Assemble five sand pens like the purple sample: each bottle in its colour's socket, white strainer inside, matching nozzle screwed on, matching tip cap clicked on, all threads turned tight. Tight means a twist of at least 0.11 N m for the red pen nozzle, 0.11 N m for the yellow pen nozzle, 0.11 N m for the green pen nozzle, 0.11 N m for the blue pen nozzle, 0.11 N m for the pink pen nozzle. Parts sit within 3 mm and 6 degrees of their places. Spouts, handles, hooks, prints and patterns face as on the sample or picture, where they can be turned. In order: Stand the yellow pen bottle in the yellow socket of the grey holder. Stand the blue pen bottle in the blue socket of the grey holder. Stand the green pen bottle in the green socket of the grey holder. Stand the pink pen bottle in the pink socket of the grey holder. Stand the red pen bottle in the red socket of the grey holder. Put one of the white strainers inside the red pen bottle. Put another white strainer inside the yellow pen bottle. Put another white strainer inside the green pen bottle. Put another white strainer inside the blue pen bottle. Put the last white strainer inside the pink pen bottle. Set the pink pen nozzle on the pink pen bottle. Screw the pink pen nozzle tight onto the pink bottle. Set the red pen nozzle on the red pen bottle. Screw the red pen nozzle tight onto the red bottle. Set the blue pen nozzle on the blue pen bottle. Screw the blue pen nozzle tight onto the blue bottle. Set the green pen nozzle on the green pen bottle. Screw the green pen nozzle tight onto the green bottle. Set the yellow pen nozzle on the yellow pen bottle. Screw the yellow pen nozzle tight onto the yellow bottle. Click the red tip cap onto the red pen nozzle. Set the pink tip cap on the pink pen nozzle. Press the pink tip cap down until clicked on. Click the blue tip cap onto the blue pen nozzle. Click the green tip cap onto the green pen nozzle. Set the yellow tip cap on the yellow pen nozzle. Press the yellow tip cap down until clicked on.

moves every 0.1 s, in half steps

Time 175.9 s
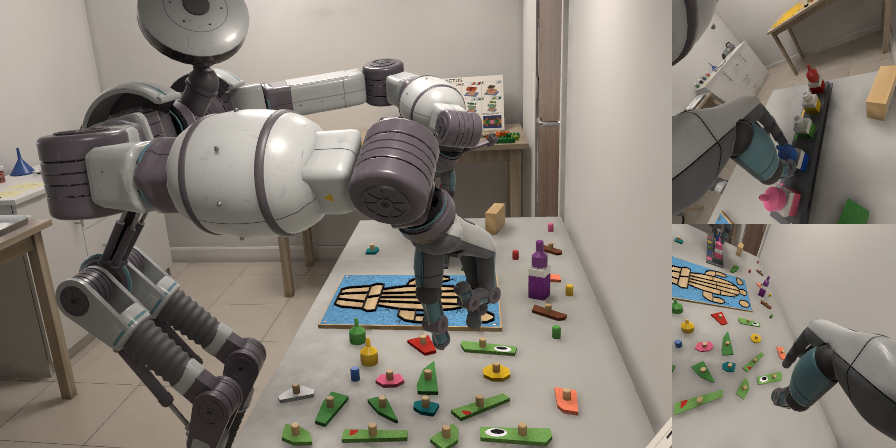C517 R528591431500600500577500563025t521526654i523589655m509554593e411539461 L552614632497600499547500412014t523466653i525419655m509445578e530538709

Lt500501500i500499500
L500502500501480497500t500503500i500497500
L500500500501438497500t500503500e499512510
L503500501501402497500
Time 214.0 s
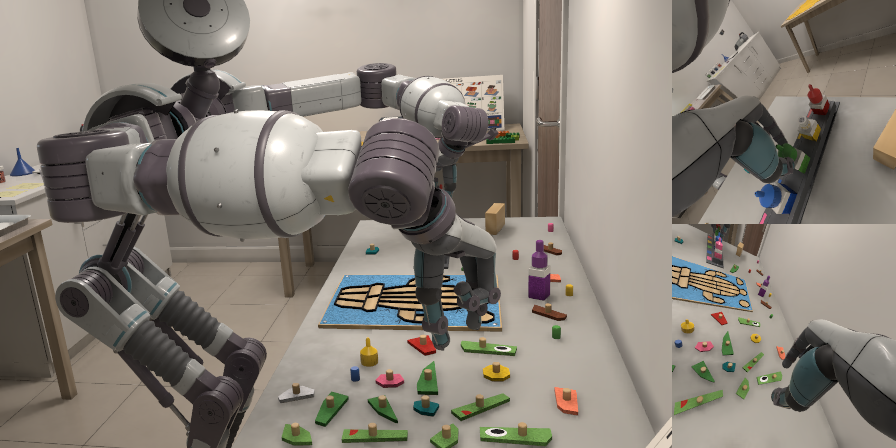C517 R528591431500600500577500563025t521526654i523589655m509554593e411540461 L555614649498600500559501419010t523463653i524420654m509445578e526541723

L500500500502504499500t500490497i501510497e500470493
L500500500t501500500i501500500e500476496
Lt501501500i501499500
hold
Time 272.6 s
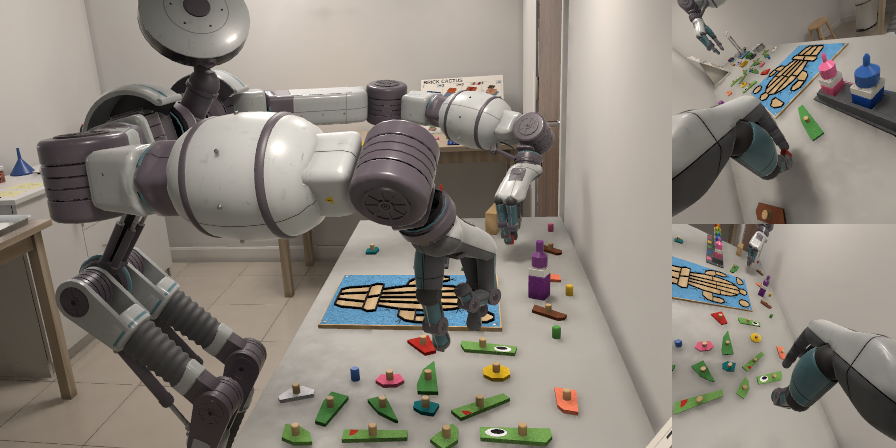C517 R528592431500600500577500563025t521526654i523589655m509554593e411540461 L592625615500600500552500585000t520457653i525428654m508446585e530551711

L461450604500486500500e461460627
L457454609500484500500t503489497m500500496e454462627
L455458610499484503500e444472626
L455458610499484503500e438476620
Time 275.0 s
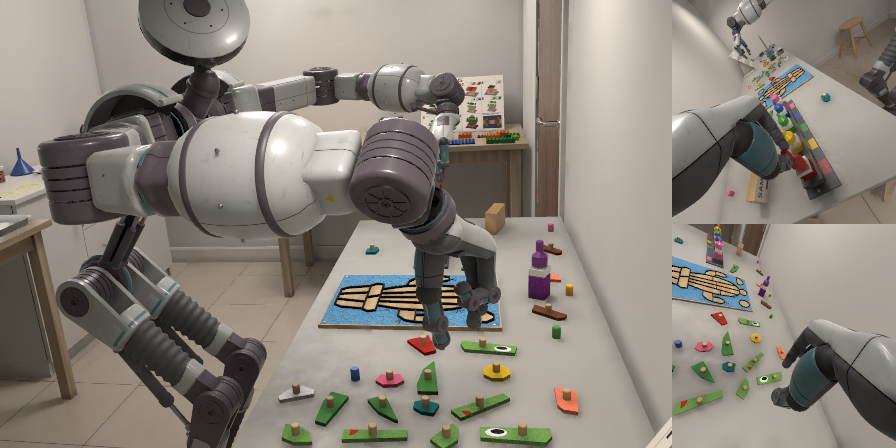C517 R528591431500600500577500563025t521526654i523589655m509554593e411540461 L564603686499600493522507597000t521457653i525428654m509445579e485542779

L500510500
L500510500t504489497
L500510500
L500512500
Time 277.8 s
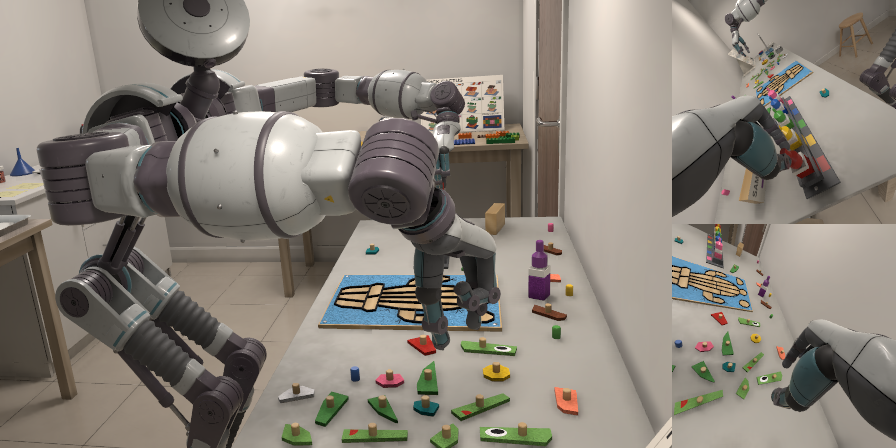C517 R528591431500600500577500563025t521526654i523589655m509554593e411540461 L564608685499600492522508597000t519455652i526429654m508444578e485544779

L500502500500504500500t501500500i500500501
Lt500501500i500499500
hold
Lt500501500i500500499
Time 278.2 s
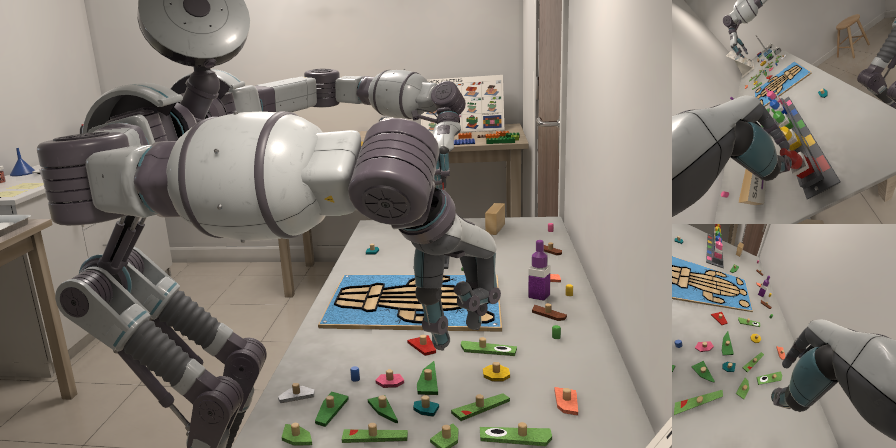C517 R528591431500600500577500563025t521526654i523589655m509554593e411540461 L564608685499600492523508597002t518458652i526427655m508444578e485544779

L502500499i500499500
L504486500500498500500t501505500i500495500m500500501
L511474495500496500500t502509500i498490500m500501506
L533478485i497492500m500502509
L558496472501496497500t502504501m500502509e547490462
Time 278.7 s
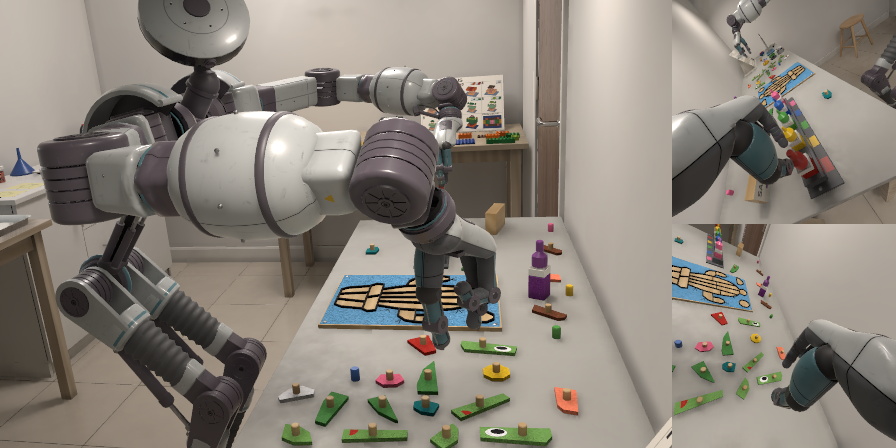C517 R528591431500600500577500563025t521526654i523589655m509554593e411540461 L565605685499600492521508597011t520464652i525420655m508445582e487543777

L586516457501494494500m500500507e564492444
Re500500500 L604526448502490492500m500501504e567498438
L609534445503488489500m500500503e570510431
L610538446503486486500m500500503e566510429
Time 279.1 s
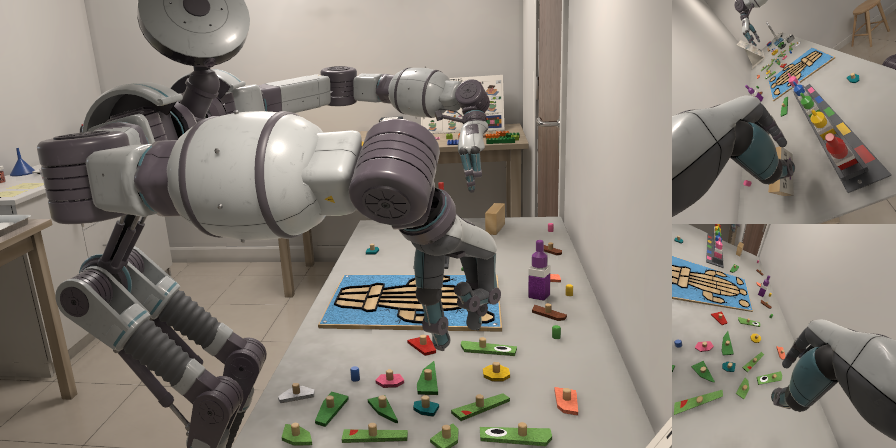C517 R528592431499600500577500563025t521526654i523589655m509554593e411540461 L586610675504600494516506599014t521466653i523417655m509446591e501543765

L612532445504486483500m500499502e564508425
L612534445504486483500e561510423
L609542445503486486500e561518416
L612538445503486486500e558518411
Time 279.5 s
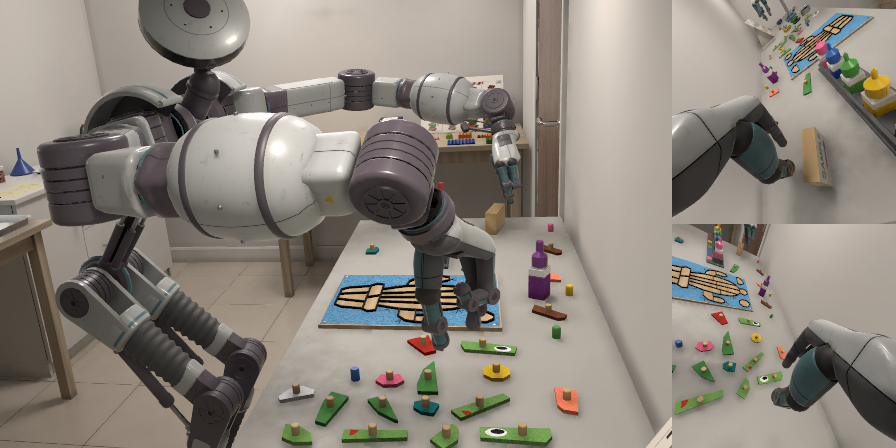C517 R528592431500600500577500563025t521526654i523589655m509554593e411541461 L609617665513599497507502600014t521466653i523417655m509446593e514546749

L604538448503488486500e554520408
L590542456504490488500e545526413
L566538469e530526435
L538532481e519518455
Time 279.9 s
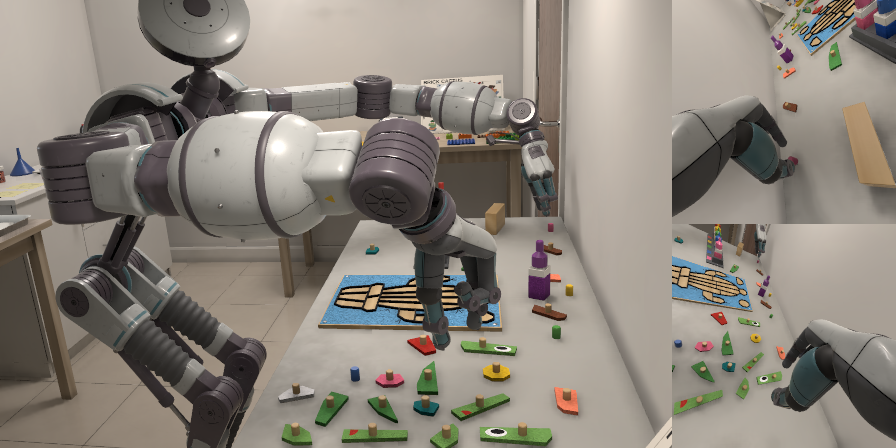C517 R528591431500600500577500563025t521526654i523589655m509554593e411540461 L627624656519598500501500600014t521466653i523417655m509446593e523550731

L516522495e507512481
hold
hold
hold
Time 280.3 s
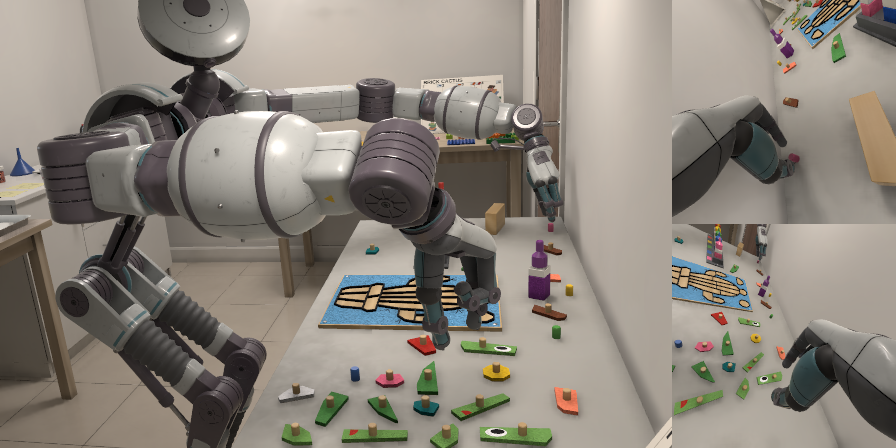C517 R528591431500600500577500563025t521526654i523589655m509554593e411540461 L629627655520598500501500600014t521466653i523417655m509446593e524552729

hold
L502514499
L504526500
L507534500
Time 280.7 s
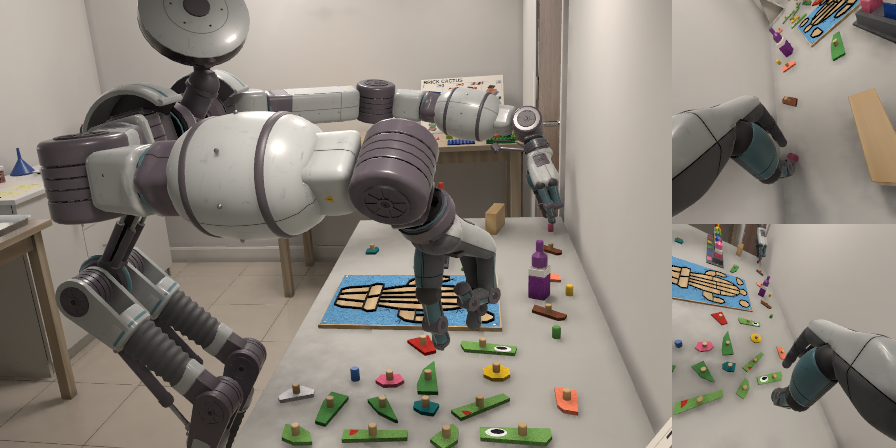C517 R528591431500600500577500563025t521526654i523589655m509554593e411540461 L629629655520598500501500600014t521466653i523417655m509446593e524553728

L507528500
L504518500
hold
hold
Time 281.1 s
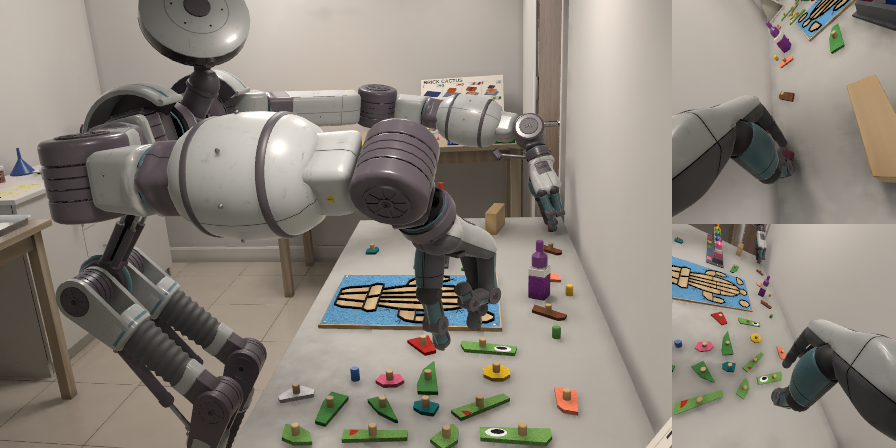C517 R528591431500600500577500563025t521526654i523589655m509554593e411540461 L630633655520598500501500600014t521466653i523417655m509446593e525556727

hold
L500502500t500496500i500503500
Lt500494500i500505500
hold
Lt500495500i501505500
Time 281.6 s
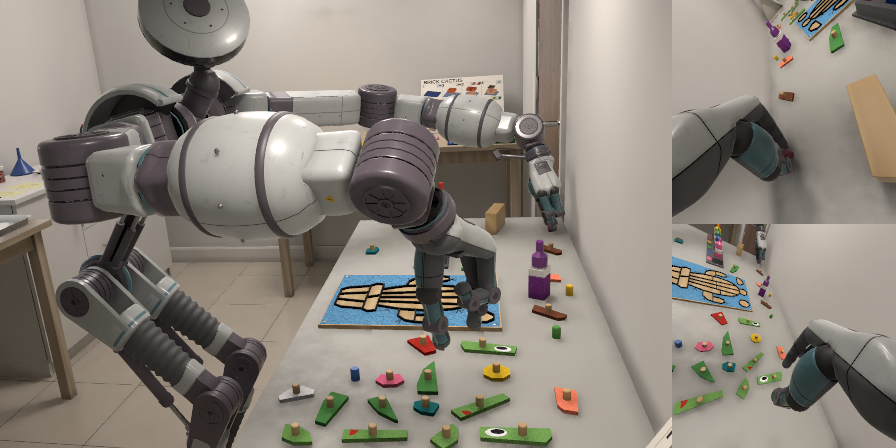C517 R528591431500600500577500563025t521526654i523589655m509554593e411540461 L630633655520598500501500600007t521461653i523421655m509446593e525556727

L500500500t500495500i501505500
Lt500495500i501505500
Lt500495500i500505500
Lt500497499i500503499
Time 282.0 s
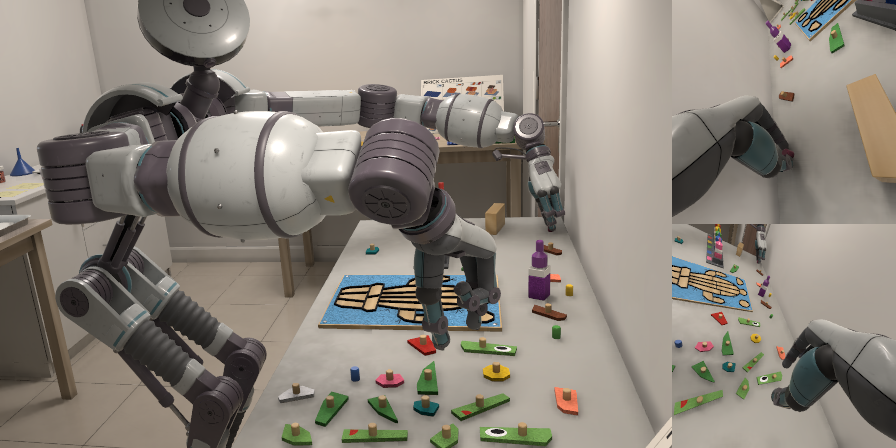C517 R528591431500600500577500563025t521526654i523589655m509554593e411540461 L630633655520598500501500600002t521458654i524425655m509446593e525556727

Lt501492497i501508497m500500497
L500500500t501488495i502512495m500501496
L496486498t501488496i502512496
L489470493t502487496i502512496m500500496
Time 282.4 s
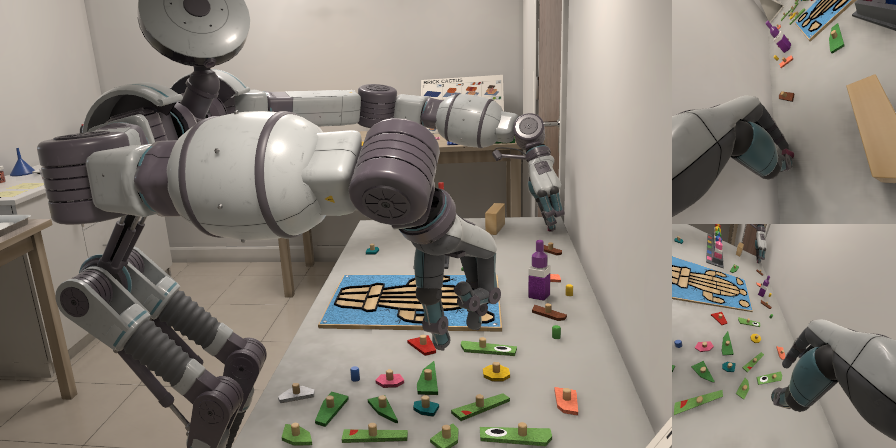C517 R528591431500600500577500563025t521526654i523589655m509554593e411540461 L630633655520598500501500600000t521457653i524427654m509446590e525556727

L467460485m500500496e488466533
L444460474500498500500m500500496e483456545
L421460464m500500496
L406456454500496500500
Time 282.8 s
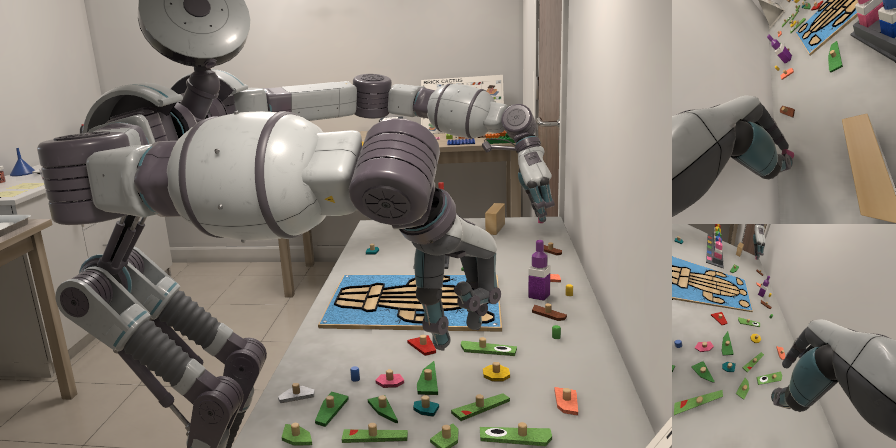C517 R528591431500600500577500563025t521526654i523589655m509554593e411540461 L621625650520598500500500600000t521457653i524427654m509446585e521548735

L395460452m500500496e471450553
L394458450498496501500
L394460450498496501500m500500497
L394464450499494503500e478452530
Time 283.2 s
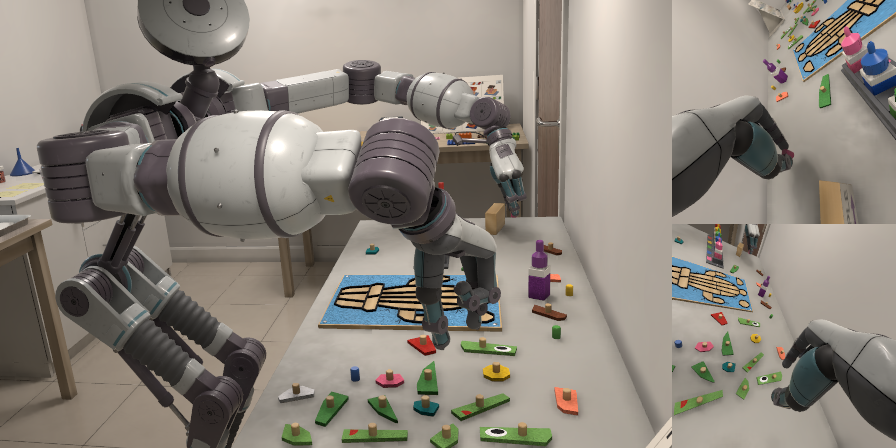C517 R528591431500600500577500563025t521526654i523589655m509554593e411540461 L600617640521598501496500600000t521457653i524427654m509446581e516538745

L395462447m500499498e483450518
L396462449501496502500e482446516
L396460449500496500500e485448509
L396460449498494501500e488450503
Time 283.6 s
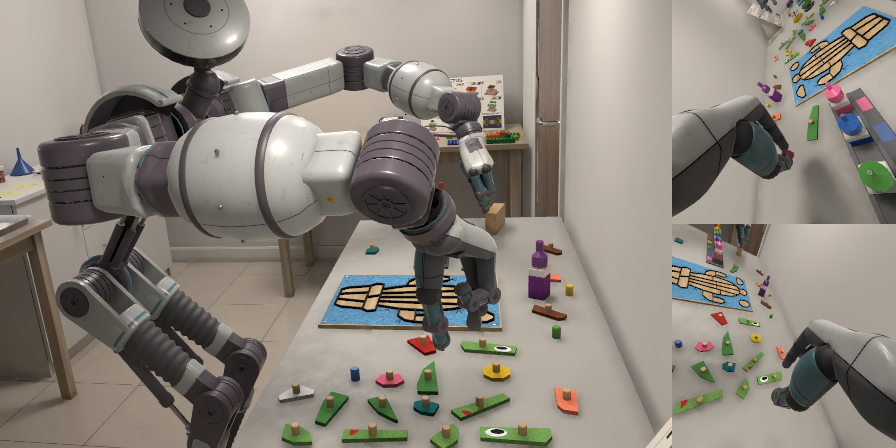C517 R528591431500600500577500563025t521526654i523589655m509554593e411540461 L579609630521598502493499600000t521457653i524427654m509445579e512527748

L396462449499494503500e490454499
L397466451e493456493
L404466451500498500500e496456486
L414472456500498500500e498460485
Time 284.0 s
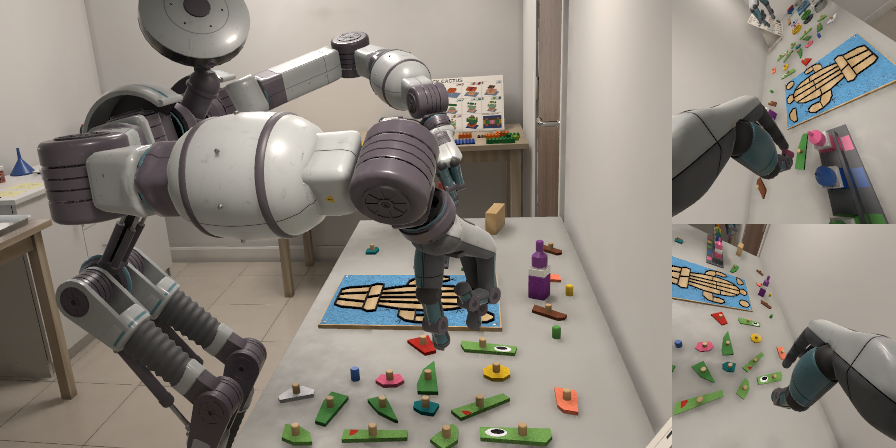C517 R528591431500600500577500563025t521526654i523589655m509554593e411540461 L558601620521598503490499599000t521457653i524427654m509445579e510518747

L435486470e500476488
L458500481e502490492
L480504491e501494494
Le501496497
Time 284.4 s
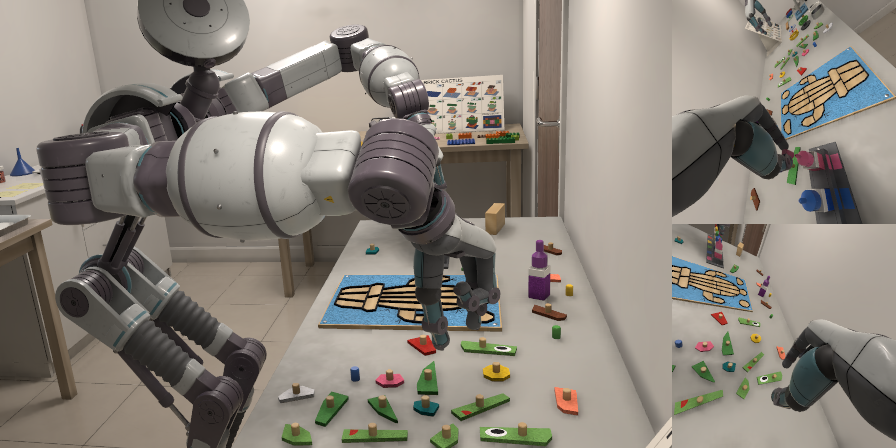C517 R528591431500600500577500563025t521526654i523589655m509554593e411540461 L549600615521598503489499599000t521457653i524427654m509445579e510514745

hold
hold
hold
L500504500498500501500
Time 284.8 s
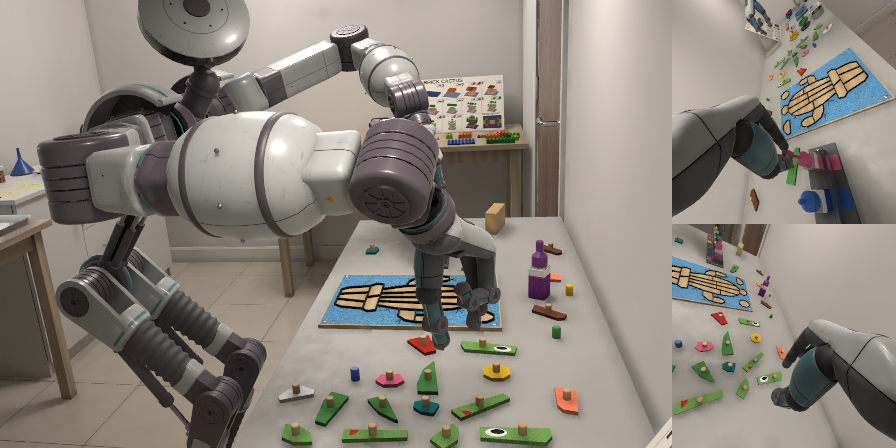C517 R528591431500600500577500563025t521526654i523589655m509554593e411540461 L548600615520598503489500599000t521457653i524427654m509445579e510514745

L500508500494500501500
L500512500491500501500
L501512502
L500510500
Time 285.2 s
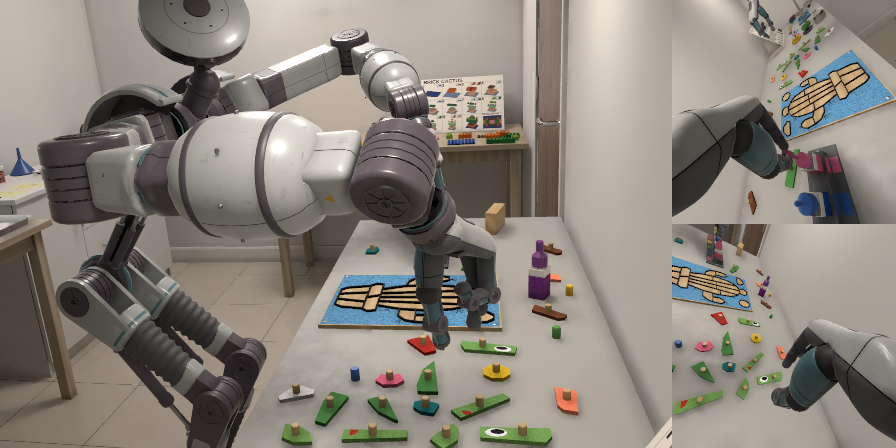C517 R528591431500600500577500563025t521526654i523589655m509554593e411540461 L548602615520598498489504599000t521457653i524427654m509445579e510516747

L502510499
L499512498
L500512500
L500510500t504487497m500499500
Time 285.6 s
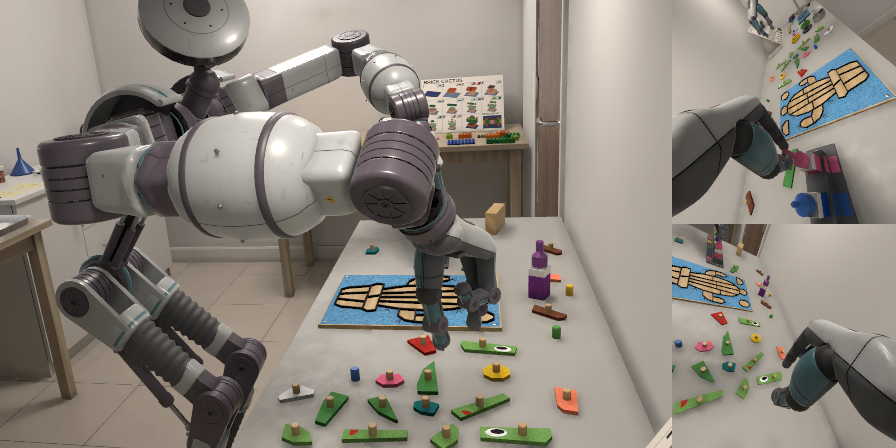C517 R528591431500600500577500563025t521526654i523589655m509554593e411540461 L548604614520598499489504599000t521456653i524427654m509445579e511518747

L501510502
L500510500
L500506500
hold
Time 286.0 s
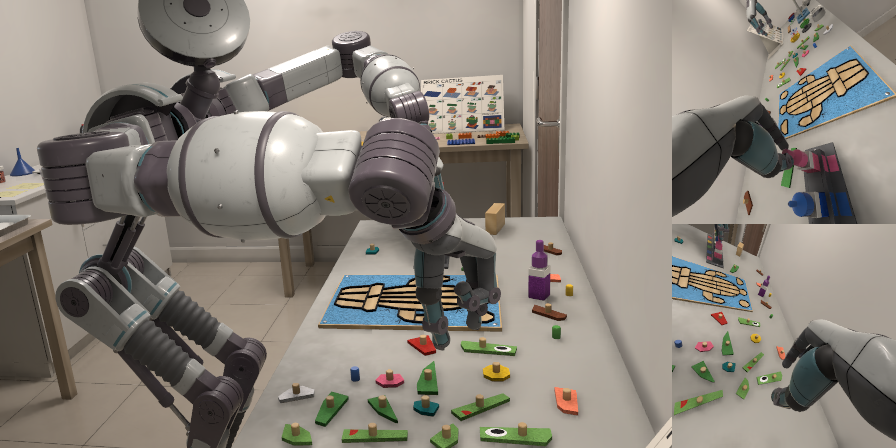C517 R528591431500600500577500563025t521526654i523589655m509554593e411540461 L548606615520598499489504599001t522456653i524427654m509444579e511518747

hold
L500500500t502482493i503517494
L500504500t504472489i505526490m500500501
L500508500t504471488i505528489
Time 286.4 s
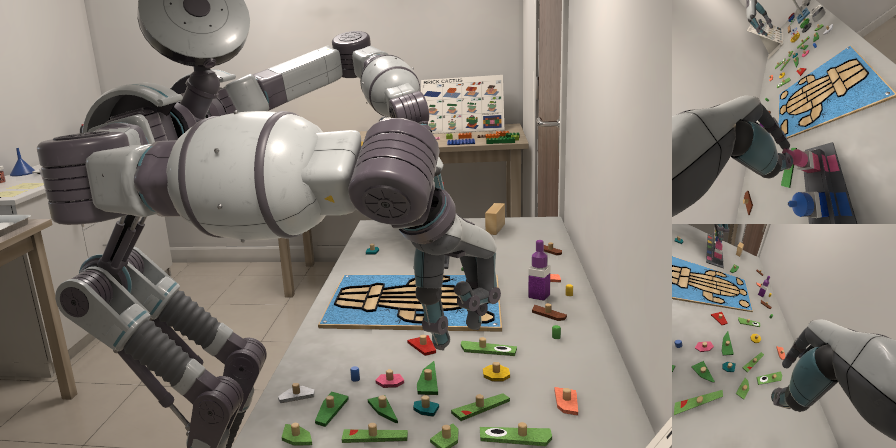C517 R528591431500600500577500563025t521526654i523589655m509554593e411540461 L548606615520598499489504599000t521455653i530428655m509444579e511519747

L500510500i503529488m500501500
L500508500i499526488m500500499
L500512500t510473489i505525489
L500516500t510471488i505527488
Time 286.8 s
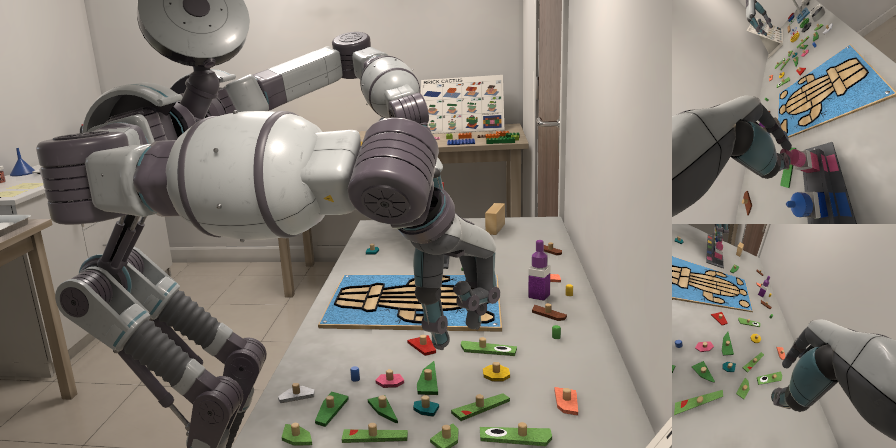C517 R528591431500600500577500563025t521526654i523589655m509554593e411540461 L548607615520598498489504599000t518454652i530430654m509444579e511519747

L501518502
L503520501t512473489
L504520500t513473489i503523490
L506522501
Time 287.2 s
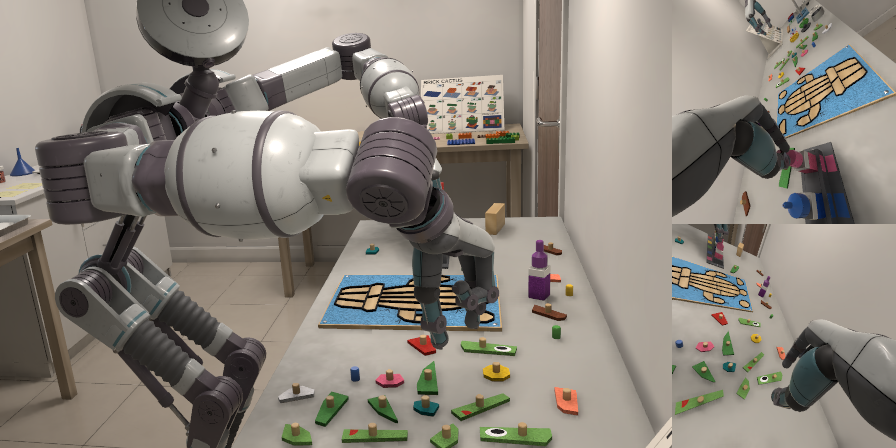C517 R528591431500600500577500563025t521526654i523589655m509554593e411540461 L548608614520598498489504599000t518453652i525432653m509444579e511520747

L504502500500500500500
L509494499t500480491i502519491
hold
Lt498480491
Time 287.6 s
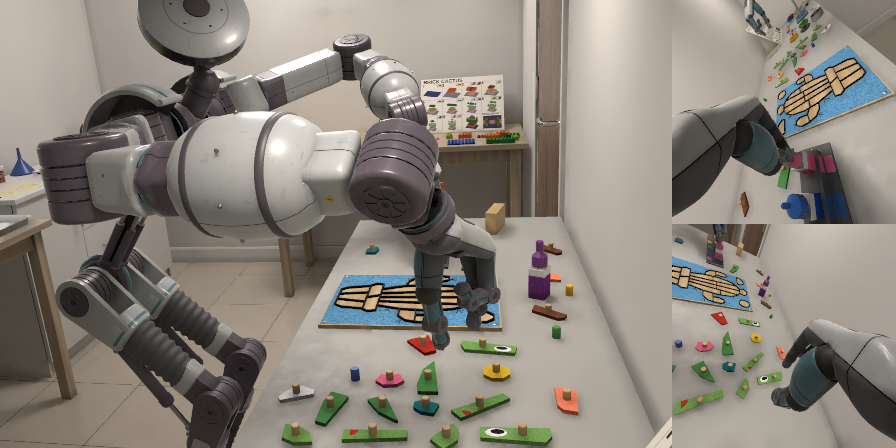C517 R528591431500600500577500563025t521526654i523589655m509554593e411540461 L547608614520598498490504599000t527446650i525436653m509444579e511521747

hold
Lt498479491i504521490
L503502501500500500500
hold
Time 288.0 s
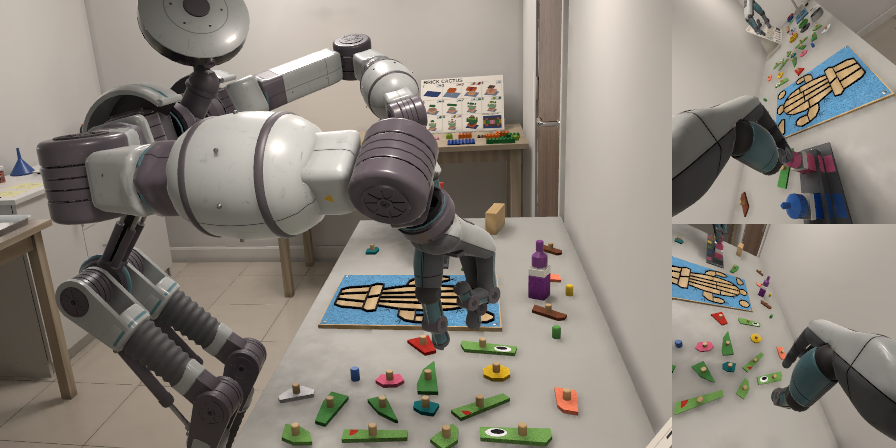C517 R528591431500600500577500563025t521526654i523589655m509554593e411540461 L547608614520598498490504599000t526446650i526435653m509444579e511521747

Li504522489
L504500500
hold
L502500499
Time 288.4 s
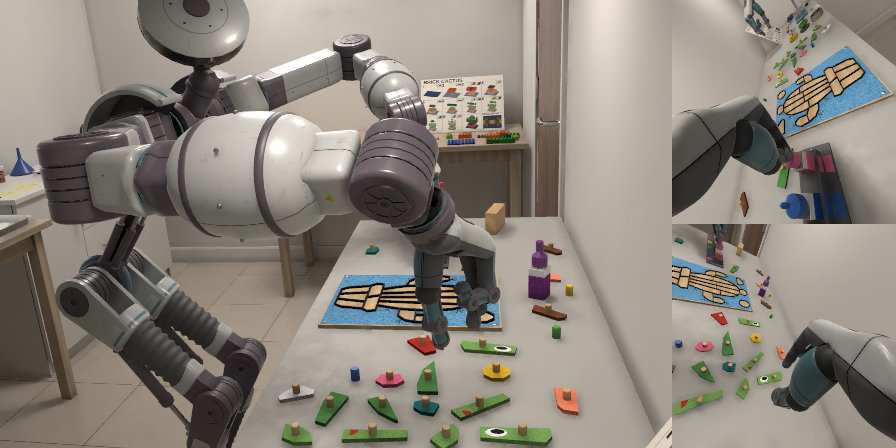C517 R528591431500600500577500563025t521526654i523589655m509554593e411540461 L547608614520598498490504599000t525445650i525436653m509444579e511521747

hold
Lt500481491i504521490
Li504520490
L504500500t501483490i504519490
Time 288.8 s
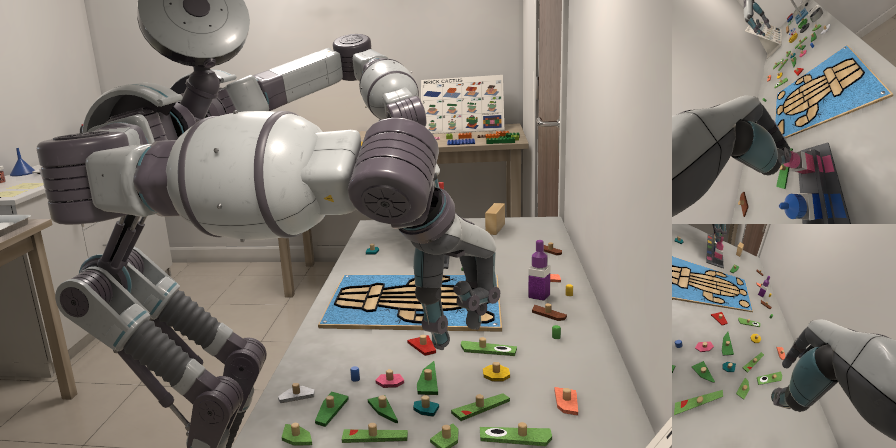C517 R528591431500600500577500563025t521526654i523589655m509554593e411540461 L547609614520598498490504599000t523445650i525436653m509444579e511521747

L509500499t501488493i504513493m500501502
L514498501500502500500t500504499i501498500m500500502
L514496501t498518503i498483504m500503510
Lt497522503i496480504m500502510
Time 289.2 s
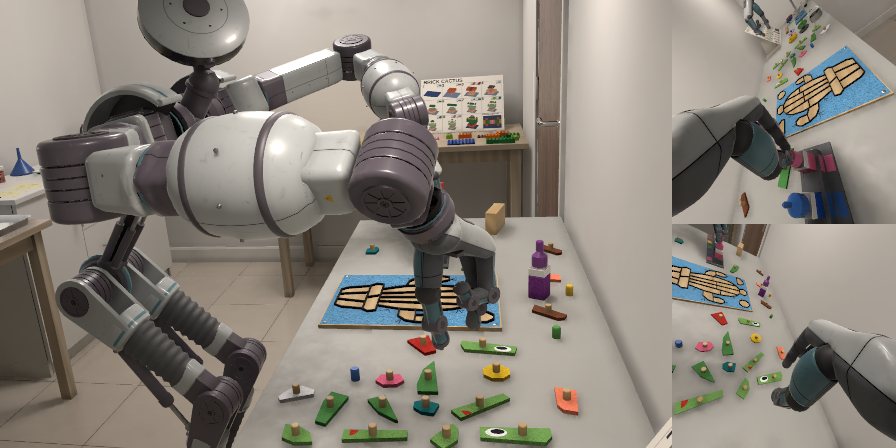C517 R528591431500600500577500563025t521526654i523589655m509554593e411540461 L548608615520598498491504599000t525451649i527432653m509445582e511521747

Lt496520503i497484503m500501510
Lt498508501i498494500m500499506
L500490500t500500501i499500500
L500476500501498502500t500497500i499502499
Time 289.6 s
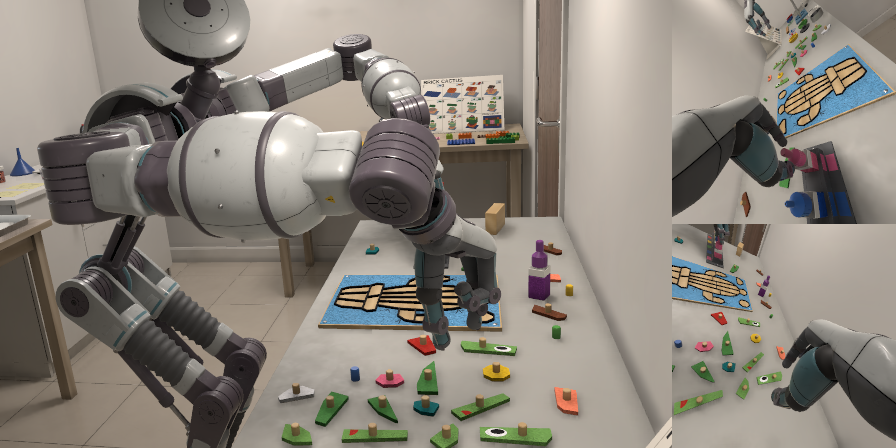C517 R528591431500600500577500563025t521526654i523589655m509554593e411540461 L549607615520598498491504599016t521468653i523417656m509446593e511521747

L503466501501496506500t501497500
L503464501502496515500t500498500
L506472510501498521500e497494502
L509484523502500522500t500499500
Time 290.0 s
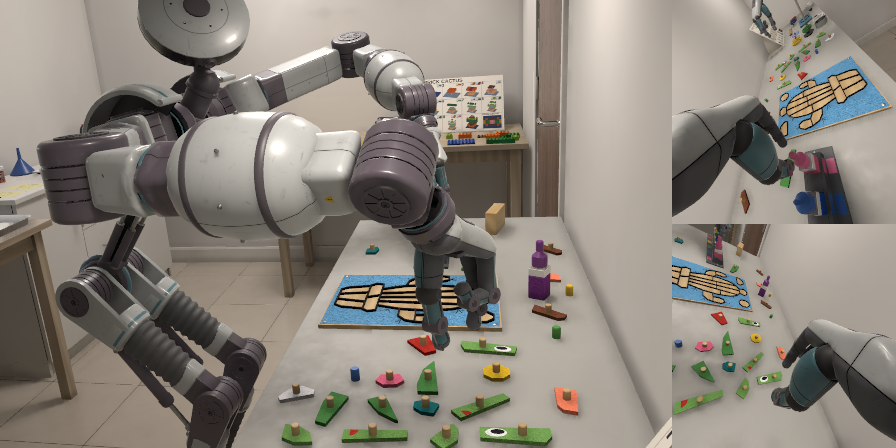C517 R528591431500600500577500563025t521526654i523589655m509554593e411540461 L549601615512599499488502599013t521465653i523418655m509446593e511519747

L509498530501500521500
L507506526501500516500
L503510517501500509500t500499500
L501504506500500504500
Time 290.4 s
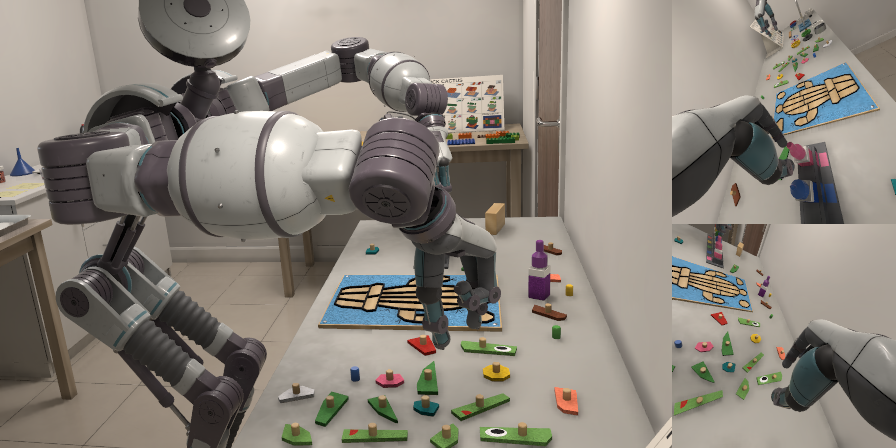C517 R528591432500600500577500563025t521526654i523589655m509554593e411540461 L550602620501600500488500599012t521464652i523418655m509446593e510522750

hold
hold
Lt500499501
L500502500
L500508500
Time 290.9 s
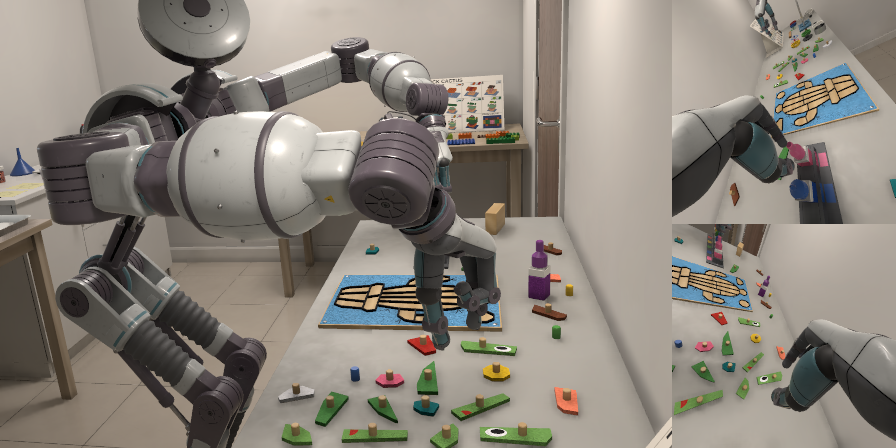C517 R528591431500600500577500563025t521526654i523589655m509554593e411540461 L550602620500600500488500599011t521464653i523418655m509446593e510523750

L500514500
L500516500
L501518502i500500501
L501524502i500500501
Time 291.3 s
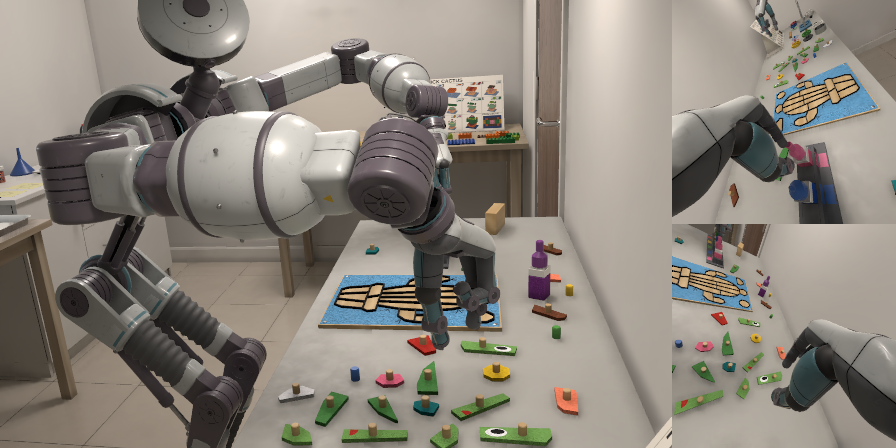C517 R528591431500600500577500563025t521526654i523589655m509554593e411540461 L550603620500600499488501599010t521463653i523419655m509446593e510524750

L501528502503500501500i500500501
L499532503
L500534504i500499500
hold
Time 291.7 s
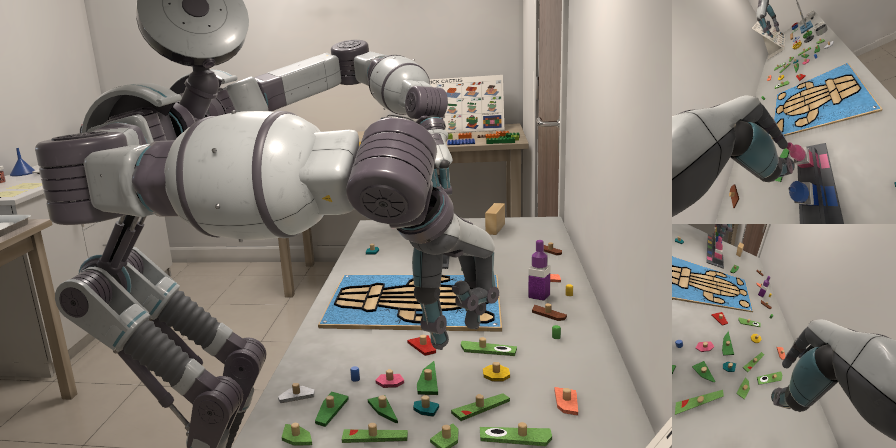C517 R528591431500600500577500563025t521526654i523589655m509554593e411540461 L550603620501600497488503599009t521463654i523422655m509446593e510525750

hold
Li500498501
hold
Lt500501500i500497501
L498510504t500503500i499494501
L497478499i499493502e501476490
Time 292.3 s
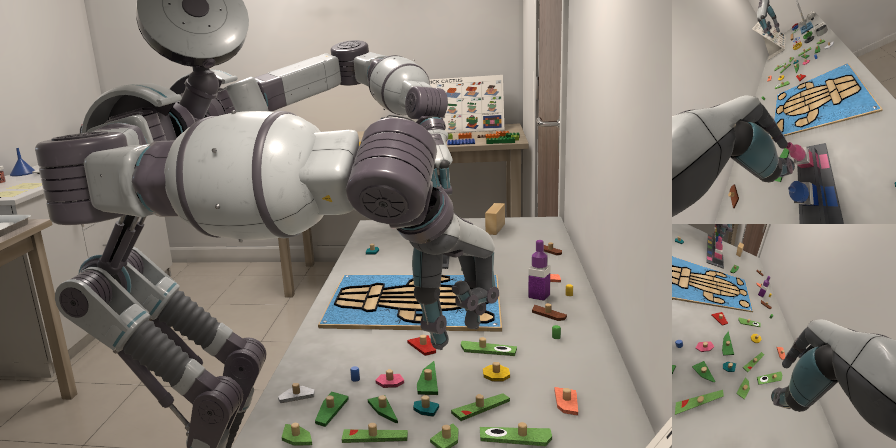C517 R528591431500600500577500563025t521526654i523589655m509554593e411540461 L550603620500600497488503599011t521464654i523420655m509446593e510525751

L490464476i499494501
L479460447i500498500
L464484419503504501500e534470432
L458498397502506499500i500501500e540470417
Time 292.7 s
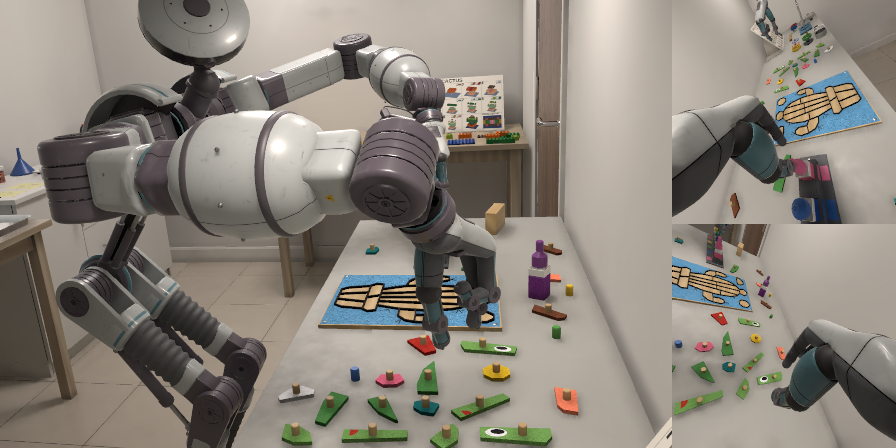C517 R528591431500600500577500563025t521526654i523589655m509554593e411540461 L546597611500600500489500599015t521466653i523415655m509446593e513519743

L454514387502510499500e546478399
L453520386500510500500e544486396
L453522386500512500500e541492395
L453524386497512499500e537496388
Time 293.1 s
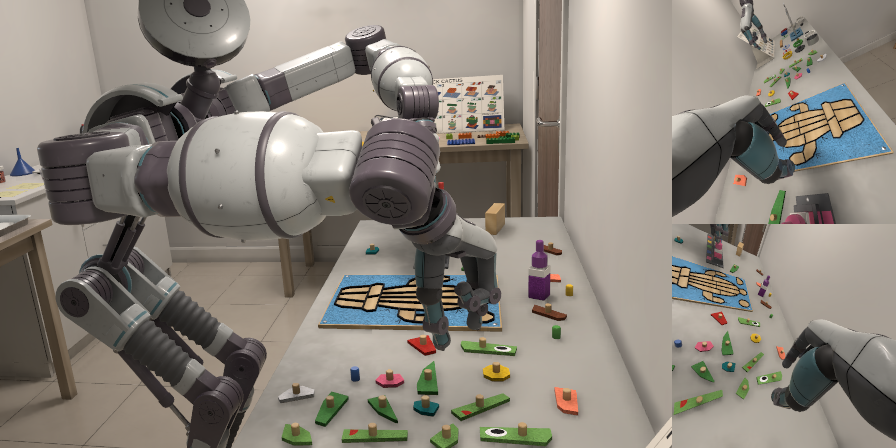C517 R528591431500600500577500563025t521526654i523589655m509554593e411540461 L537601588500600501496499600015t521466653i523416656m509446593e522515722

L453526386497512499500e532500389
L453526386499512498500e528506389
L453524386499512498500e523510385
L453524386498512501500e518512384
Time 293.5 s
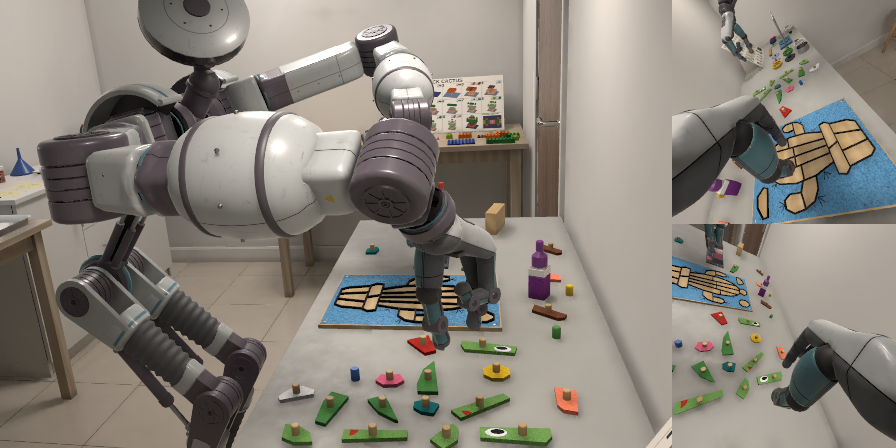C517 R528591431500600500577500563025t521526654i523589655m509554593e411540461 L529605568500600501503499600015t521466653i523416656m509446593e528516699

L452526388498510501500
L452526388497510499500
L454526387499512498500e503524386
L454526387499512498500e496524383
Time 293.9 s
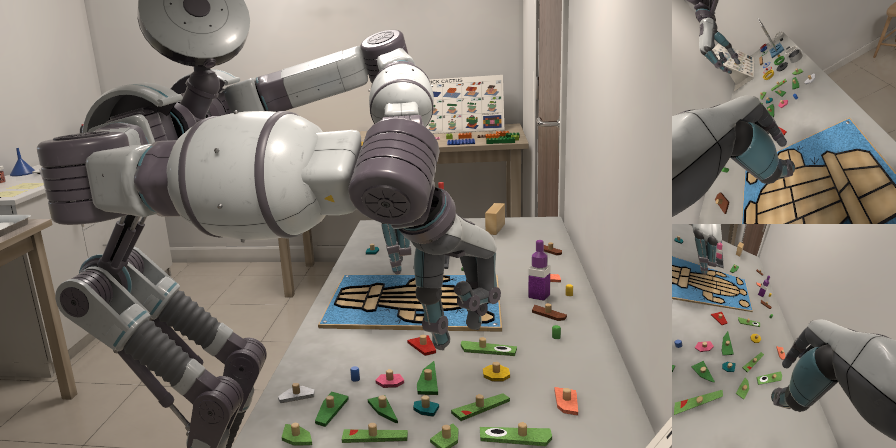C517 R528591431500600500577500563025t521526654i523589655m509554593e411540461 L518611543500600501512499599015t521466653i523416656m509446593e530520675

L453524386499512498500e491528386
L451526387497512499500e486536386
L455522385497512499500e483542388
L454526387497512499500e484582397
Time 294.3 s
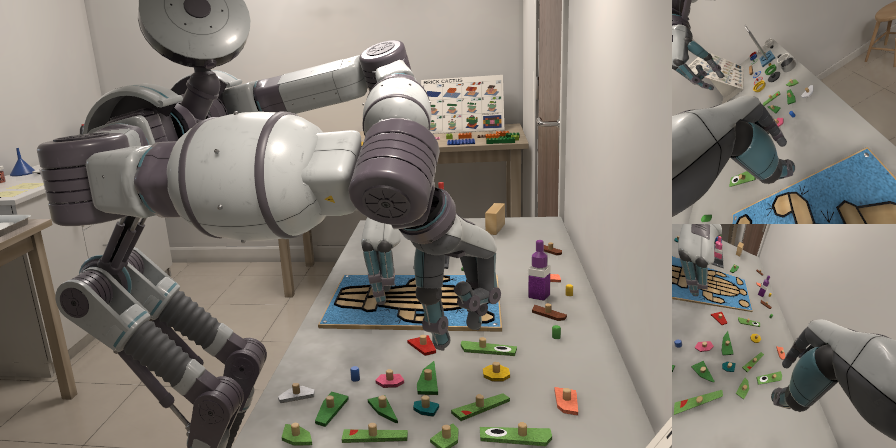C517 R528591431500600500577500563025t521526654i523589655m509554593e411541461 L509615519500600501521499598015t521466653i523416656m509446593e528527652

L454528387499510498500e483628407
L455530389500510500500e473652411
L458530394e460648412
L463530405497504499500e455602415
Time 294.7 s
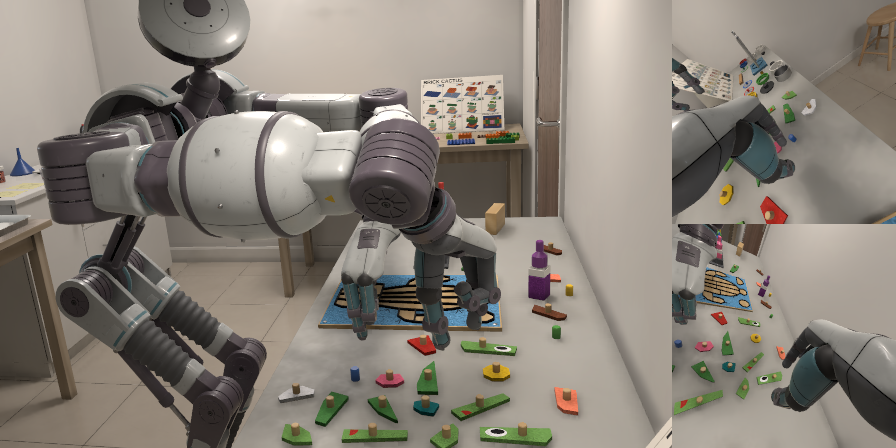C517 R528591431500600500577500563025t521526654i523589655m509554593e411540461 L500621497499600501527499596015t521466653i523416656m509446593e522554633

L473528430e462558439
L484528456e475526459
L495520480
L501510494499500498500
